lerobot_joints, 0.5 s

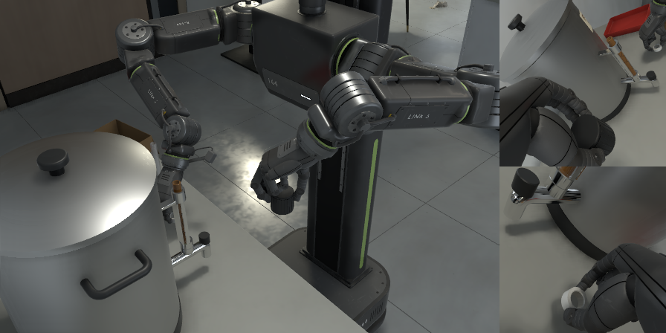R joints 93 26 -116 109 44 -55 84, 504 -15 67, -1 0 -100, 94 35 -1, 11, tips 13 24 104, 14 56 106, 5 38 52, -9 36 47, -19 35 42. L joints 134 71 -118 91 122 -72 -31, 503 352 342, 0 0 -100, -66 75 0, 31, tips 13 -17 104, 20 -60 105, 6 -61 104, -9 -36 47, -18 -35 43. Torso joints 687. Base. Camera 957 815 875, -52 -62 -59, -74 67 -4
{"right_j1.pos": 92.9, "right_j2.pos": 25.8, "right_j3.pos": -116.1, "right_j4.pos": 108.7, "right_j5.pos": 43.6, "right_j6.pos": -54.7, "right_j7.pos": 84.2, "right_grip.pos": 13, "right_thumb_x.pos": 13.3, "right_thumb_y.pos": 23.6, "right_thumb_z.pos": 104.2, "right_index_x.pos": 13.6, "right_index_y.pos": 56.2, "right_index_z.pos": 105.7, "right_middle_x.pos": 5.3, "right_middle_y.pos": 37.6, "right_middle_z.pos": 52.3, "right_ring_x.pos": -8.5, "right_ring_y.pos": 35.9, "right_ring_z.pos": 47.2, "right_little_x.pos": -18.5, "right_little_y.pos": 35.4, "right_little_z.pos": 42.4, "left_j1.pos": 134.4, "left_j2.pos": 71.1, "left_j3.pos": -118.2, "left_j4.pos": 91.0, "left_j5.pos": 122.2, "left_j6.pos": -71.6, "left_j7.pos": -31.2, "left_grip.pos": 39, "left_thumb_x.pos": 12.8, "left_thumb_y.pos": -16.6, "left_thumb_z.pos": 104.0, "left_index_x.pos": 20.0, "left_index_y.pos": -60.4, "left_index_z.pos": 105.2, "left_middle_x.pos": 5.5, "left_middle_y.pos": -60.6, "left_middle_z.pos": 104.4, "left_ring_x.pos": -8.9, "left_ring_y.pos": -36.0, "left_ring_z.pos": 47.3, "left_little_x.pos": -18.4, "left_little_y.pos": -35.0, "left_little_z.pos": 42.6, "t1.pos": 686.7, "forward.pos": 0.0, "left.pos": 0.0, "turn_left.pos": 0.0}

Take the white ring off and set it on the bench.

{"right_j1.pos": 85.6, "right_j2.pos": 23.3, "right_j3.pos": -117.4, "right_j4.pos": 104.2, "right_j5.pos": 35.2, "right_j6.pos": -56.1, "right_j7.pos": 90.9, "right_grip.pos": 0, "right_thumb_x.pos": 15.1, "right_thumb_y.pos": 39.6, "right_thumb_z.pos": 99.2, "right_index_x.pos": 15.6, "right_index_y.pos": 38.6, "right_index_z.pos": 100.0, "right_middle_x.pos": 5.3, "right_middle_y.pos": 37.7, "right_middle_z.pos": 52.2, "right_ring_x.pos": -9.1, "right_ring_y.pos": 36.4, "right_ring_z.pos": 47.2, "right_little_x.pos": -18.3, "right_little_y.pos": 35.4, "right_little_z.pos": 42.3, "left_j1.pos": 134.6, "left_j2.pos": 71.0, "left_j3.pos": -118.6, "left_j4.pos": 91.1, "left_j5.pos": 122.3, "left_j6.pos": -71.5, "left_j7.pos": -31.3, "left_grip.pos": 20, "left_thumb_x.pos": 13.8, "left_thumb_y.pos": -31.6, "left_thumb_z.pos": 100.4, "left_index_x.pos": 19.5, "left_index_y.pos": -52.6, "left_index_z.pos": 103.9, "left_middle_x.pos": 5.5, "left_middle_y.pos": -53.7, "left_middle_z.pos": 102.1, "left_ring_x.pos": -9.1, "left_ring_y.pos": -36.2, "left_ring_z.pos": 47.2, "left_little_x.pos": -18.1, "left_little_y.pos": -35.0, "left_little_z.pos": 42.5, "t1.pos": 687.3, "forward.pos": 0.0, "left.pos": 0.0, "turn_left.pos": 0.0}
